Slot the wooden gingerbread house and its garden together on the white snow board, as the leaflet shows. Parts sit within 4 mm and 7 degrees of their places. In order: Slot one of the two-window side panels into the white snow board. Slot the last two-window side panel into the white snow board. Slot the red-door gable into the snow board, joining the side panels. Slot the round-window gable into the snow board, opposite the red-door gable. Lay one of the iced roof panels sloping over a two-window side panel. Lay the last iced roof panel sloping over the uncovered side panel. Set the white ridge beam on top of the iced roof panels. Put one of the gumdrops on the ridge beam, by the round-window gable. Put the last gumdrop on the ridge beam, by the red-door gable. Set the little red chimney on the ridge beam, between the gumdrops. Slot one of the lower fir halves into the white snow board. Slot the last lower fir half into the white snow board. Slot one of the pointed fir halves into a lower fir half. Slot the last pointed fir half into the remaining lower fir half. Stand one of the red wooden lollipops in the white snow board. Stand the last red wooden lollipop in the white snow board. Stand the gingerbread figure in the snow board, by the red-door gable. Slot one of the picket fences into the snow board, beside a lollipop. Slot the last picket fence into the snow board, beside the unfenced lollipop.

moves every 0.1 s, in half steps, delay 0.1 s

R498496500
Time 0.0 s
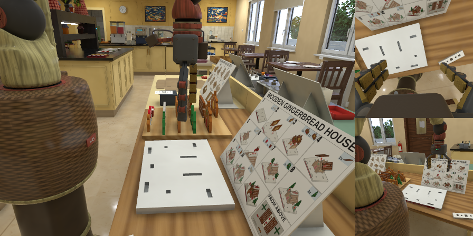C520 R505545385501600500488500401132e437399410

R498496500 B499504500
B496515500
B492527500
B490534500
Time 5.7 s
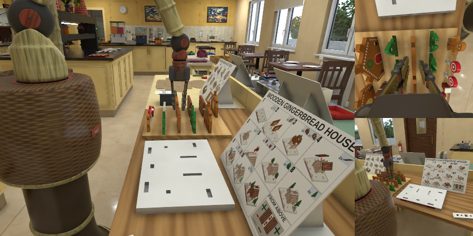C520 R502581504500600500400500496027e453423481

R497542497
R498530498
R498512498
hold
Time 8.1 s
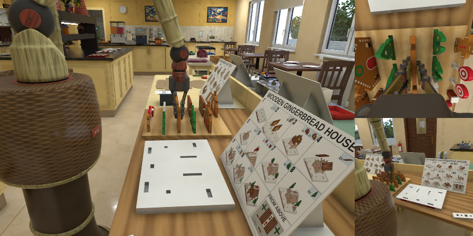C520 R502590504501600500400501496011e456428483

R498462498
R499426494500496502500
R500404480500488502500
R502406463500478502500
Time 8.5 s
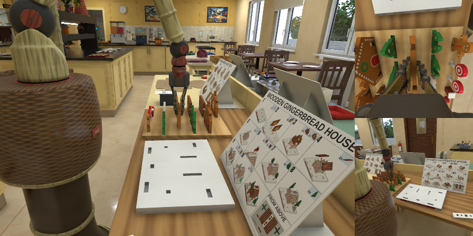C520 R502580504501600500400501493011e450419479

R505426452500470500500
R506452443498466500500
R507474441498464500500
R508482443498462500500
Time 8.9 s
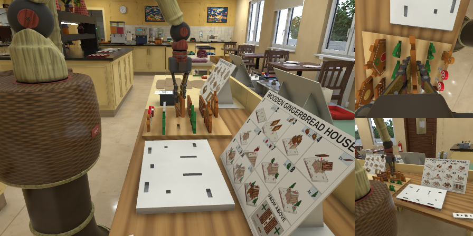C520 R503567493501600500404501471011e446411470

R505490441500462500500
R505492441500464500500
R503494440500464500500
R505494441498464500500
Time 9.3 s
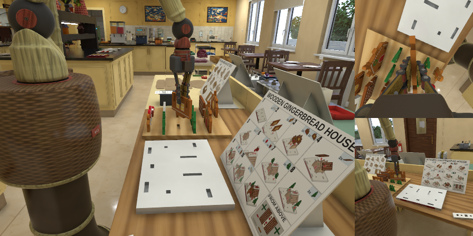C520 R505565480501600500417501445011e446410463

R505496441498464500500
R505496441498464500500
R503496442500464500500
R505494441500462498500
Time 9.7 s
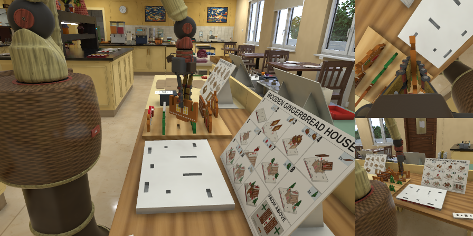C520 R507565467500600500435500424011e447409456

R505494441500462498500
R505494441498464500500
R505494441498464500500
R505496441500464500500
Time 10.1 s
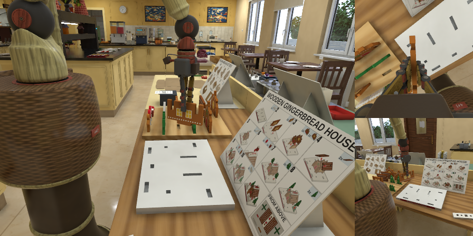C520 R508565455501600500459500409011e448409450

R505498441500464500500
R505500441500464498500
R504506444498464498500
R502518446498466500500
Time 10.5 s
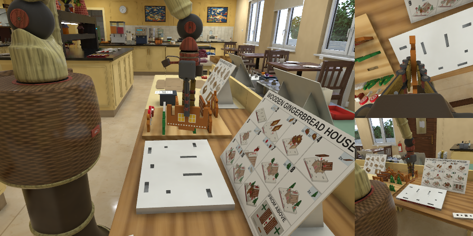C520 R510565442501600500485501401011e449410443

R504538454498470500500
R504558462500476498500
R501566475500486498500
R500560490
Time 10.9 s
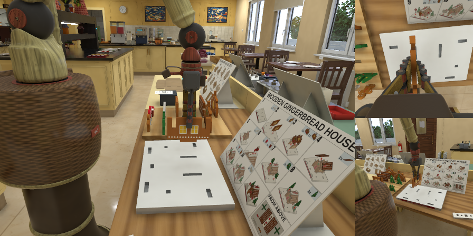C520 R511574433501600500505500400011e454416439

R498542498
R496522501
R498504498
R498498498
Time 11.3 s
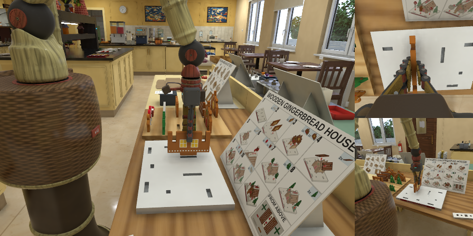C520 R511584432501600500507500400011e460423438

hold
hold
hold
hold
R498500500500498500500
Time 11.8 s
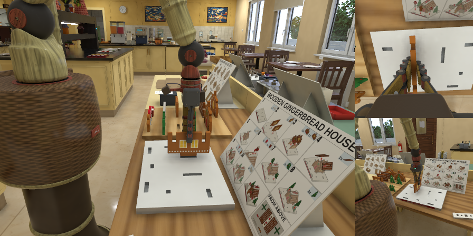C520 R511584432501600500507500400011e460423438

R500506500502498500500
R500508500
R498510498
R498512498
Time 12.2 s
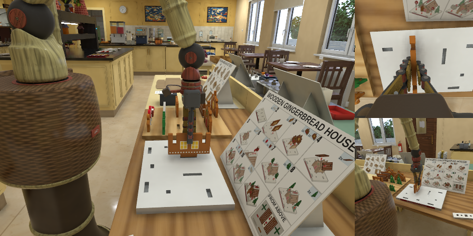C520 R512586433501600500508500400011e461425438

R498516498
R498510498
hold
hold
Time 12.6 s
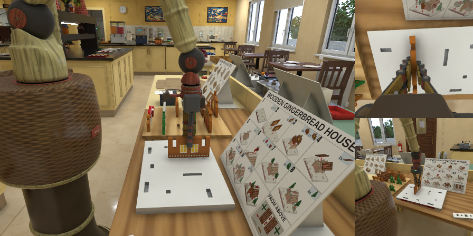C520 R511589433501600500508500400011e463427437

R498498498500498498516
hold
hold
hold
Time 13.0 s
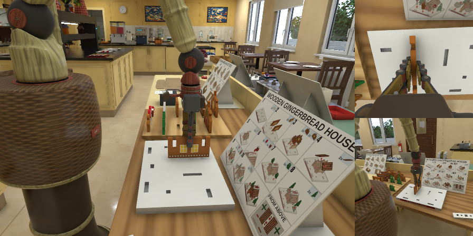C520 R511589433502600500509500400016e463427438

hold
hold
hold
hold
R498464500500502500500
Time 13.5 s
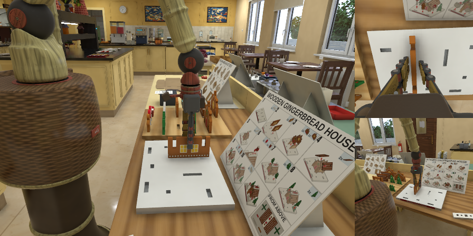C520 R511589433502600500509500400027e462427438

R497432507500504500500
R496416530500512500500
R490420554500520502500
R490442576500528502500
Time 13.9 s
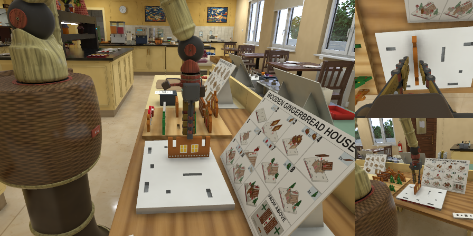C520 R511576437502600500502500400027e454415442

R492468590500534500500
R491484594500536502500
R491488594502536502500
R488490593502536500500
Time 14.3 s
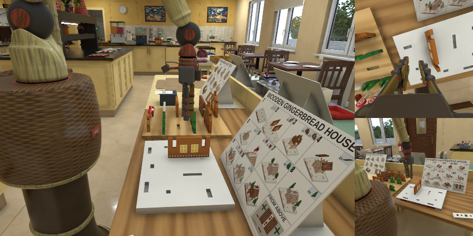C520 R509570454501600499480499402027e451413451

R488488591502536500500
R488488593502536500500
R489488595502536500500
R489490595502536500500
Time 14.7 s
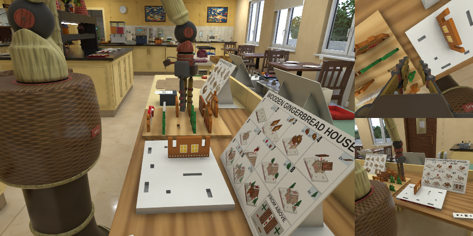C520 R507568477502600499452500413027e448412465

R490490592502536502500
R490490590502536502500
R490490592502536500500
R488488593502536500500
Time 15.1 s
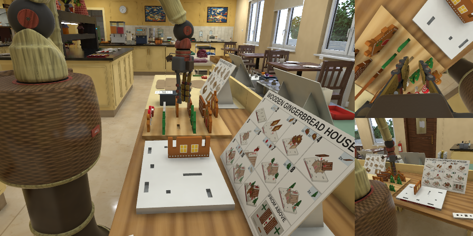C520 R505566498501600499430500429027e446413475

R488488593504536499500
R488488593504536499500
R488490591502536500500
R490490590502534500500
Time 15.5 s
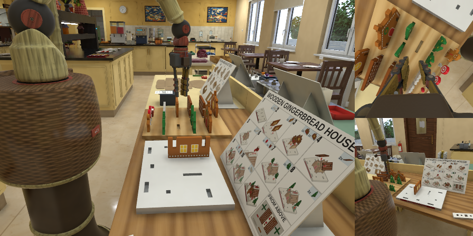C520 R503565519501600499413501451027e444415486

R490490592502534502500
R490488592502536502500
R488492591502536500500
R489508587502534500500
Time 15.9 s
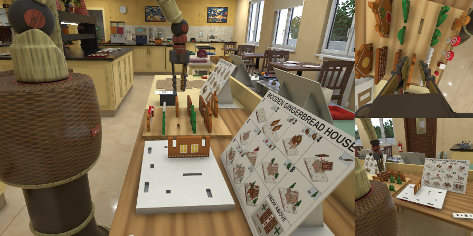C520 R501563537500600499404500473027e443418493

R490526576502530500500
R492548547502518500500
R496556519502508500500
R498538500
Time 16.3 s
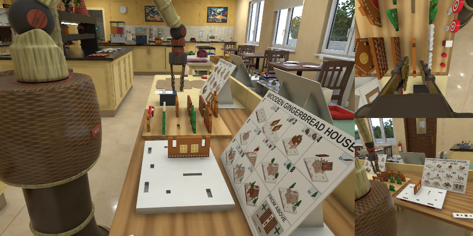C520 R500571554500600499400500494027e445428505

hold
R497496497
hold
hold
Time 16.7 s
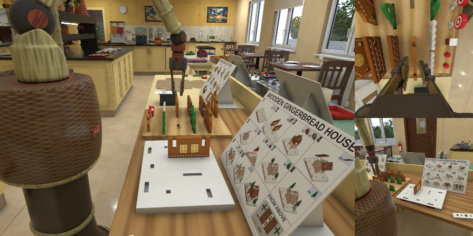C520 R500575554500600500400500495027e446429505

hold
hold
R498496498
R498496498
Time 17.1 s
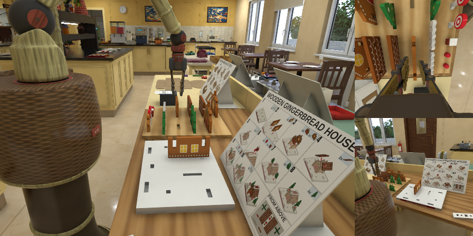C520 R500575555500600500400500495027e446429505

hold
hold
R498516498
R498534498
R495544497
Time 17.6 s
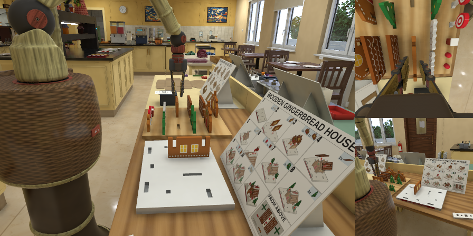C520 R500579554500600500400500495027e447432506

R498542500
R496542499
R496536499
R495522497
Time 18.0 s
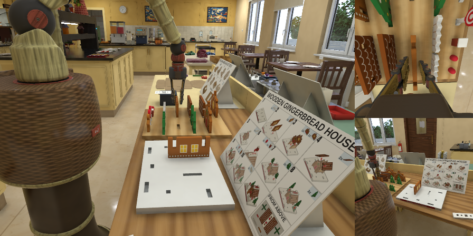C520 R499589555500600500400500495027e450438509

hold
hold
R498494498502502500473
hold
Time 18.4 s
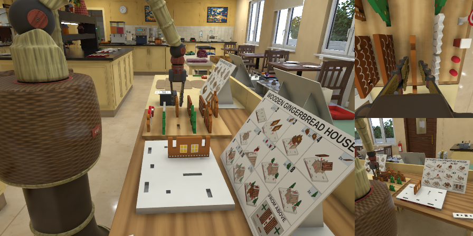C520 R499590555500600500400500495027e450439509

R500496498
hold
hold
hold
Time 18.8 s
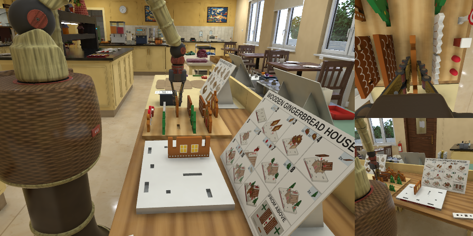C520 R500590555500600501400500496012e450439509

hold
hold
hold
hold
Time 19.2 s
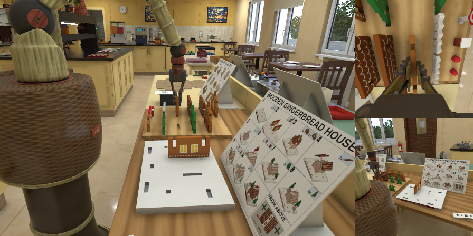C520 R500590555500600501400500496011e450439509

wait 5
R495494497
hold
hold
R498496498
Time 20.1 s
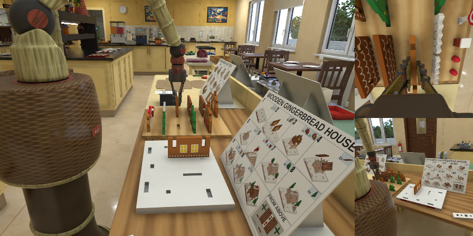C520 R499590555501600501400501496011e450438509

R498490498
R498464498
R497432497500498500500
R499406486500496500500
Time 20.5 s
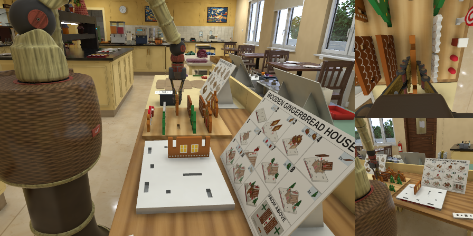C520 R499583555501600501400501495011e448433507

R500398473500492500500
R504404454500486500500
R505418433498480500500
R507440414498476502500
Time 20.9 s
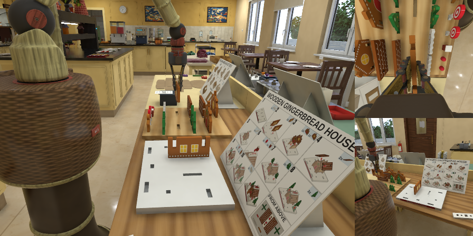C520 R500563545501600501401502485011e442419496

R509462402498472502500
R507480396498468500500
R507490394498466498500
R506496392498468500500
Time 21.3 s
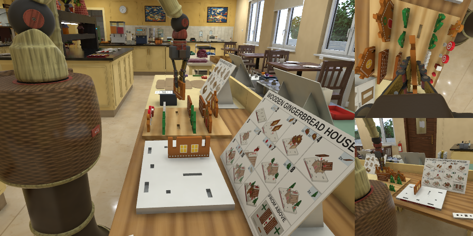C520 R502558523501600501407501462011e441411484

R508498392498468500500
R508498392498466500500
R507498394498466498500
R507498394498468498500
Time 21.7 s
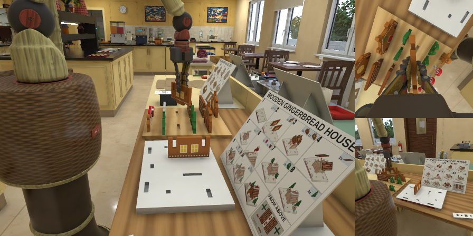C520 R505558500501600501420501440011e442408472

R506498392498468500500
R508498392498468500500
R509498393498468498500
R509500393498468498500
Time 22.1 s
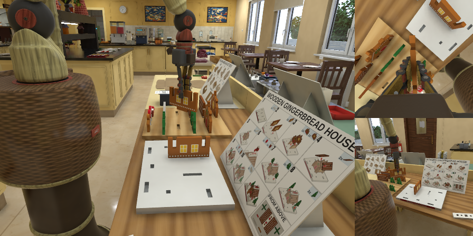C520 R507559476501600501436501423011e443407461

R509498393498466500500
R508498392498466500500
R508498392498468498500
R509498393500468498500
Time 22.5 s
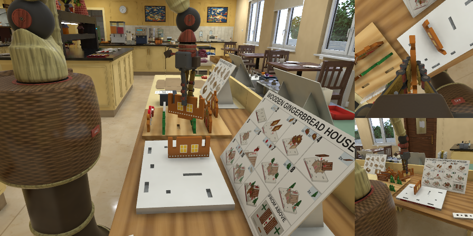C520 R509559453500600501458501409011e444407449

R509498393498468498500
R508498392498468498500
R509498393498466500500
R509500393498468500500
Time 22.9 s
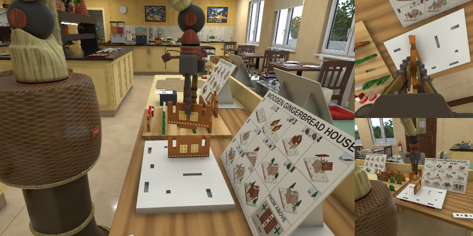C520 R511559430501600501482501402011e445408438

R510508397498470498500
R510526408498472498500
R507544421498476498500
R504562444498482498500
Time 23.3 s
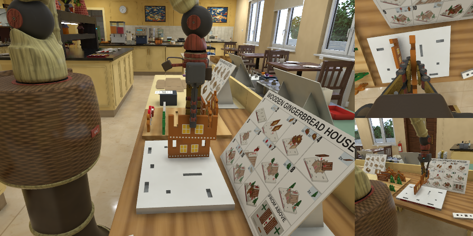C520 R513565410501600501502501400011e450414427

R500572465498488498500
R499572486
R499560496
R498540500
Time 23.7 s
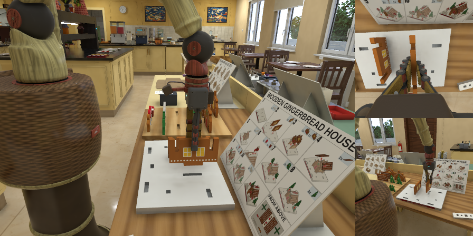C520 R513581405500600500508500400011e457424422

R500520500
R498506500
hold
Re520504496
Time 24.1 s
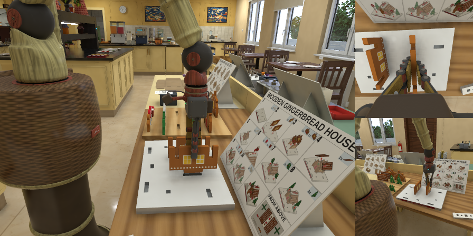C520 R513584405501600500508500400011e459426422

hold
hold
R498504500500500502500
R496508501
